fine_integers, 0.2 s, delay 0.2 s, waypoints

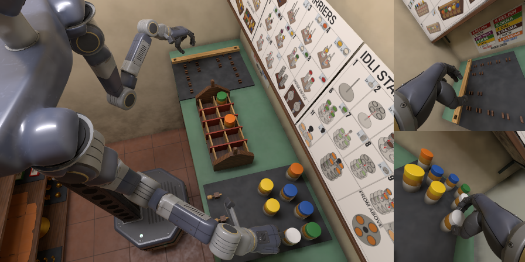R 498 -413 88, 14 -1 -99, 99 -9 14, 40, tips 15 20 124, 24 74 126, 6 75 125, -10 40 62, -20 39 56. L 424 457 191, 26 5 -96, -84 -47 -25, 45, tips 15 -17 124, 24 -77 125, 6 -77 125, -10 -41 66, -22 -39 59. Base. Camera 308 -485 944, 6 52 -85, 97 -22 -6
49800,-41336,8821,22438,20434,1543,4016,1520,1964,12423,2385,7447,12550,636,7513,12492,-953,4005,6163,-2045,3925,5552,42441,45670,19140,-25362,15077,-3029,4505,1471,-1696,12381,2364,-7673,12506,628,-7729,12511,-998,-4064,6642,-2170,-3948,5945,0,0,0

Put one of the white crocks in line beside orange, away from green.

49800,-41336,11821,22462,20445,1377,2575,1624,3384,12214,2254,6700,12416,630,6919,12373,-953,4005,5863,-2052,3976,5257,42475,45703,19131,-25363,15034,-3013,4530,1481,-1670,12382,2362,-7680,12503,625,-7737,12508,-1001,-4070,6652,-2151,-3947,5950,44,-50,6
